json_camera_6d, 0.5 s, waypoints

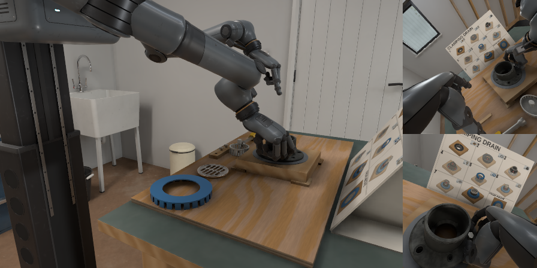R 197 66 752, 15 88 45, 75 20 -64, 10, tips 17 28 108, 26 64 109, 6 44 75, -13 40 67. L 217 -151 943, 1 97 26, -82 -14 55, 68, tips 17 12 122, 29 -101 125, 6 -45 82, -13 -40 66. Base. Camera 319, 0 -96 -27
{"right": {"position": [0.197, 0.066, 0.752], "rotation": [0.648, -0.436, 0.625, 0.746, 0.196, -0.636], "gripper": 0.010, "thumb": [0.017, 0.028, 0.108], "index": [0.026, 0.064, 0.109], "middle": [0.006, 0.044, 0.075], "ring": [-0.013, 0.040, 0.067]}, "left": {"position": [0.217, -0.151, 0.943], "rotation": [-0.572, 0.219, -0.790, -0.820, -0.144, 0.554], "gripper": 0.068, "thumb": [0.017, 0.012, 0.122], "index": [0.029, -0.101, 0.125], "middle": [0.006, -0.045, 0.082], "ring": [-0.013, -0.040, 0.066]}, "base": [0.000, 0.000, 0.000]}

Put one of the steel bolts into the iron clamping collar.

{"right": {"position": [0.196, 0.059, 0.750], "rotation": [0.648, -0.436, 0.625, 0.746, 0.196, -0.637], "gripper": 0.010, "thumb": [0.017, 0.028, 0.109], "index": [0.026, 0.064, 0.109], "middle": [0.006, 0.044, 0.075], "ring": [-0.013, 0.040, 0.067]}, "left": {"position": [0.212, -0.146, 0.942], "rotation": [-0.618, 0.210, -0.758, -0.786, -0.162, 0.596], "gripper": 0.056, "thumb": [0.017, -0.001, 0.123], "index": [0.028, -0.096, 0.125], "middle": [0.006, -0.044, 0.075], "ring": [-0.013, -0.040, 0.066]}, "base": [0.000, 0.000, 0.000]}
